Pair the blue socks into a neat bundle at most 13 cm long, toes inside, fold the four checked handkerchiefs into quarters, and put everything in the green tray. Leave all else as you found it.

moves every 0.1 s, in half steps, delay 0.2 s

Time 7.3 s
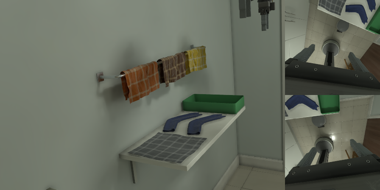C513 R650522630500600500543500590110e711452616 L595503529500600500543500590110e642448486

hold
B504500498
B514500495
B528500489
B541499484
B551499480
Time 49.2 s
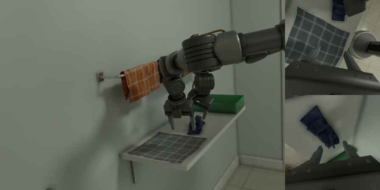C513 R554610597488582556421458545066e618538582 L533607546513594531593500462076e544523470

hold
R503500502497498500500
R504500508492498501497
R508502513487498501500
R509504514483496500500e518534553
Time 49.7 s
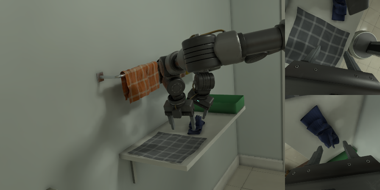C513 R554610598487583554421459545066e619539585 L533607546513594531593500462076e544523470

R509506514480494500496e532566558
R509506519477496501493e538578553
R509508521476496500500e535562540
R507508518474496501500e526542532
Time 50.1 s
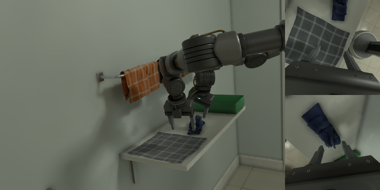C513 R556610600485590541419465548056e624549596 L533607546513594531593500462076e544523470

R503510510477496501500e518526526
R498514503479496502497e513514519
R496518499482496501500
R497524500483498503500
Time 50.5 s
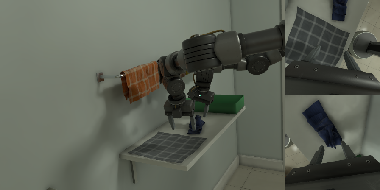C513 R557612603485595527418472551053e627554600 L533607546513594531593500462076e544523470

R497528498484498501500
R497528498486498502500
R497522500490500503500
R499518502494500501500
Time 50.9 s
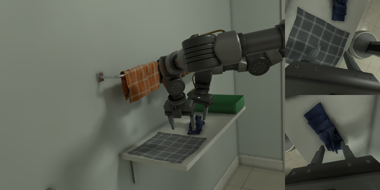C513 R556617603483597516418478552053e630556603 L533607546513594531593500462076e544523470

hold
R498504499497500500500
hold
R500500500500500500500
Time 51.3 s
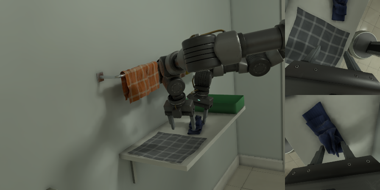C513 R556620603483598512418479553053e631558605 L533607546513594531593500462076e544523470

hold
hold
R500498500500500500474
hold
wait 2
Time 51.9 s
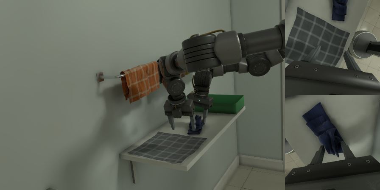C513 R555620603483598512418479553039e631557605 L533607546513594531593500462076e544523470

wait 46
R501500498500500500490
R501500498500500500490
R500500500500500500490
R502500501500500500490
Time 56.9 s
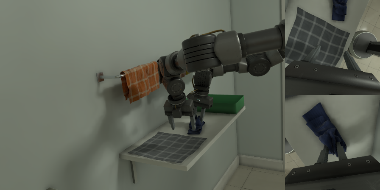C513 R555620603483598512418479553023e631557605 L533607546513594531593500462076e544523470

R502500501500500500492
R500500500500500500494
hold
hold
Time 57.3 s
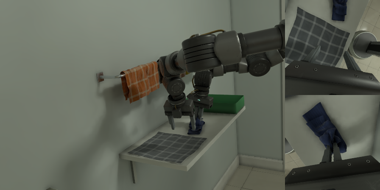C513 R555620603483598512418479553005e631557605 L533607546513594531593500462076e544523470

hold
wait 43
Re498494506
Re493478510
Re488466513
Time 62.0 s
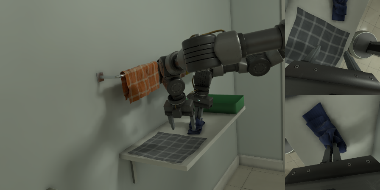C513 R555620603483598512418479553005e630557605 L533607546513594531593500462076e544523470

Re488462513
Re489466512
Re490468507
Re490466507
